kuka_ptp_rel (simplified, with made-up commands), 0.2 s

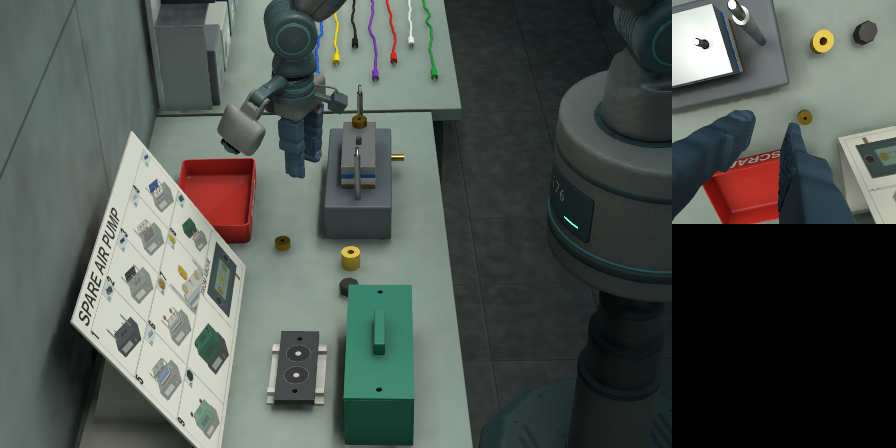R joints 9 39 96 0 44 39, 605 -95 139, 1 0 -100, 75 66 0, 29. Torso joints 264. Camera 965 1348 1146, -22 -77 -60, -95 30 -2

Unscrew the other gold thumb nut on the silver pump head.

PTP_REL {A1 2.97, A2 -4.18, A3 4.09, A4 0.25, A5 -0.01, A6 21.23}
